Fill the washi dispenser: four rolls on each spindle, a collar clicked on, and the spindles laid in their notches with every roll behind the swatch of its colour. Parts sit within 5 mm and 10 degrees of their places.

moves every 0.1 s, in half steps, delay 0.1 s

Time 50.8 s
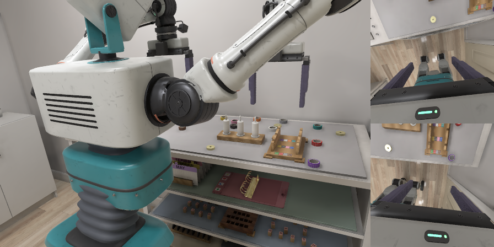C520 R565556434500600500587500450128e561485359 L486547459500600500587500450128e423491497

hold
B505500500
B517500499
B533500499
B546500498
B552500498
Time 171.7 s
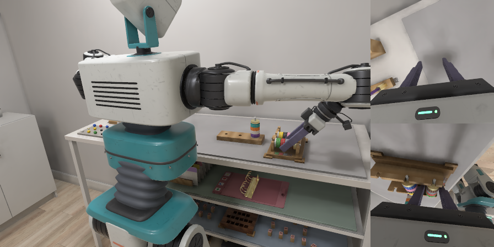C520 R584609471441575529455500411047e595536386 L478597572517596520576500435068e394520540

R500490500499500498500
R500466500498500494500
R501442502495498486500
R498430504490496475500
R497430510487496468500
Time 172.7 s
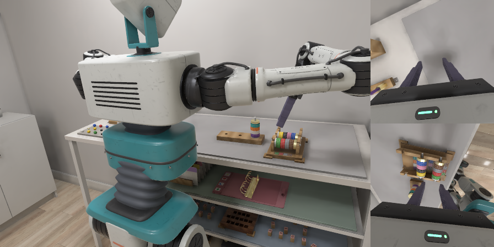C520 R581585477477596514460504408047e596525395 L478597572517597520576500435068e394520540

R472478540487496465503e499462584
R469486542485496466500
R467490543487496465500
R465492547488496467500
R465494547488496467500
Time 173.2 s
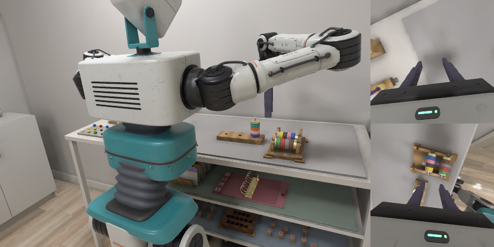C520 R573580489510599501465504406050e593515422 L478597572517597520576500435068e394520540

R467498546487496465500
R467504543487496465500
R471510541487496465500e437478600
R473518537487496465500e427474593
R477526534489496464500e420486588
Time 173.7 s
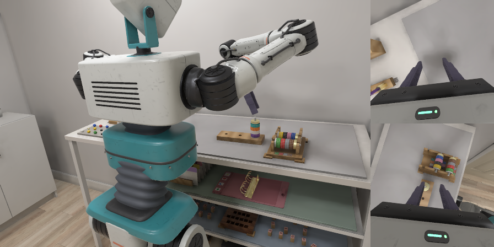C520 R565581500540591489469503405050e581509446 L478597572517596520576500435068e394520540

R481538529488494467500e420502580
R485552523489494468500e417510573
R492556516490496470500e426522561
R496552508491496477500
R500540503495498486500
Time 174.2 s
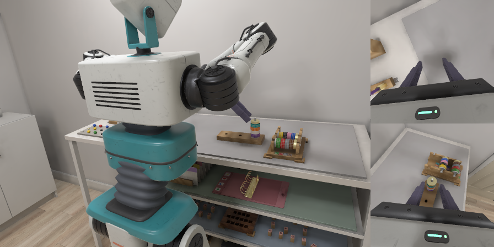C520 R560592507567572482473501404050e559510468 L478597572517597520576500435068e394520540

R500520500
hold
hold
hold
hold
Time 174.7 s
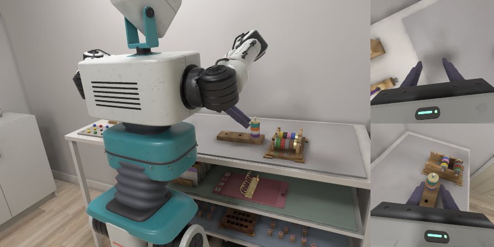C520 R560597508572567481474500403050e555515472 L478597572517596520576500435068e394520540

R519518496
R537534490
R541538488
R534532493
R519518496
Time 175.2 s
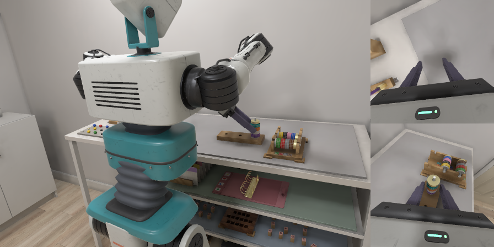C520 R568604506571567481474500403050e559517470 L478597572517597520576500435068e394520540

hold
hold
R500500500500500500483
hold
hold
hold
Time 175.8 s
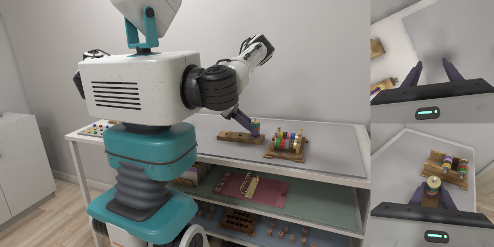C520 R569605505572567481474500403037e560518470 L478597572517596520576500435068e394520540

R500496500
R500478500
R502456499501500502495
R508446497504500509500
R516446495507502520500
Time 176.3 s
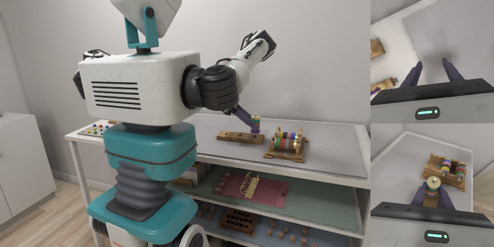C520 R569599505570569482474500403037e561515468 L478597572517597520576500435068e394520540

R524460495510504530500
R526476496512504533500
R526486496512504533500
R525490497511504532500
R525494497512504531500
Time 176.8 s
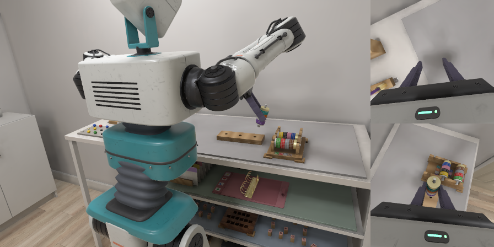C520 R576591504547587488471502404037e576507451 L478597572517596520576500435068e394520540

R525496497513506532500
R524496495512504533500
R524496495512504533500
R525498497512504533500
R525498497511504532500
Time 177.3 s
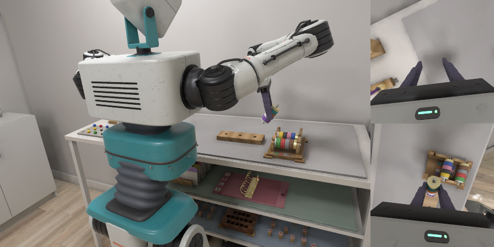C520 R583589503517599498466504406037e588511434 L478597572517596520576500435068e394520540

R524498495511504532500
R522496496513504532500
R524496495513504532500
R525498497512504533500
R523500498512504533500e508518477
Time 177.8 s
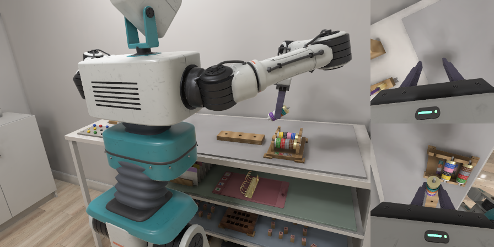C520 R589589502485598510461503408037e594518421 L478597572517596520576500435068e394520540

R523500498513504532500e507518483
R525502497513504532500e507530490
R525510497511504532500
R525524497511504532500
R520534498510504527500
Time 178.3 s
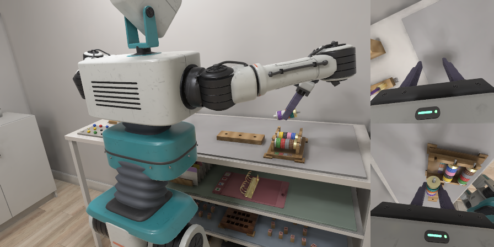C520 R596590501456587522457501410037e596526417 L478597572517596520576500435068e394520540

R513542498506502515500
R504540499
R500524500500500500500
R500508500
hold
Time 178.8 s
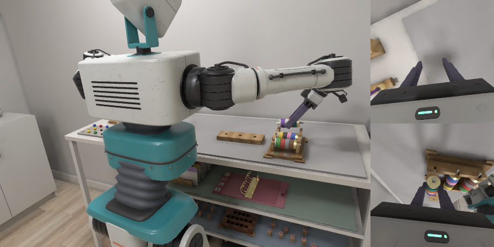C520 R599599501447581526456500410037e596533419 L478597572517597520576500435068e394520540

hold
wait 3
R500502500501500502500
R500504500502500503500
R500510500
R498512501
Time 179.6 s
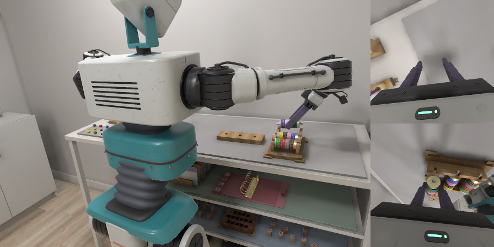C520 R599600501446580527456500410037e596534419 L478597572517596520576500435068e394520540

R498508501
R498506501
R500510500502500503500
R500516500503500508500
R500520500504502509500
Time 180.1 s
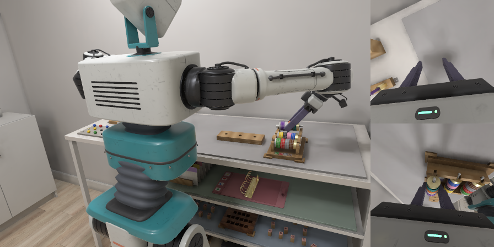C520 R598604501444578527456500410037e595537420 L478597572517596520576500435068e394520540

R500520500504502509500
R502518499503500508500
R502514499505500506500
R500506500502500503500
hold
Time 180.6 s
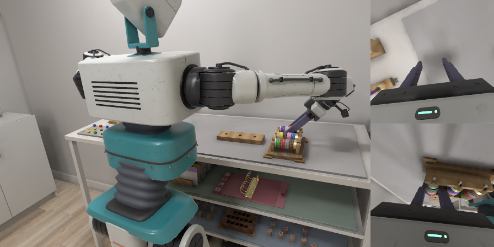C520 R598608501439573531455500411037e595541422 L478597572517597520576500435068e394520540

hold
R500500500
hold
R500500500500500500511
R500500500
